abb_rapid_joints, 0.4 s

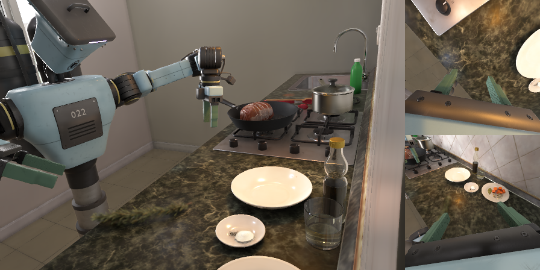R joints 125 74 -116 118 -60 37 -38, 459 -217 239, 48 69 -53, 87 -42 24, 110. L joints 117 73 -103 117 109 -94 -75, 357 325 161, -3 -13 -99, 87 -50 4, 68. Torso joints 291. Camera 994 -365 451, -66 67 -34, 73 67 -12
T_ROB_R: MoveAbsJ [125.4,74.0,-115.9,118.5,-60.1,37.3,-37.6], vmax, fine, tool0;
T_ROB_R: g_MoveTo 109.6;
T_ROB_L: MoveAbsJ [116.5,72.7,-103.0,117.5,109.1,-93.5,-74.8], vmax, fine, tool0;
T_ROB_L: g_MoveTo 67.6;
Set_torso [291.0];

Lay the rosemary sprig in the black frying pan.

T_ROB_R: MoveAbsJ [125.2,74.1,-115.9,118.5,-60.0,37.2,-37.8], vmax, fine, tool0;
T_ROB_L: MoveAbsJ [113.7,56.1,-101.7,119.0,109.6,-86.5,-60.4], vmax, fine, tool0;
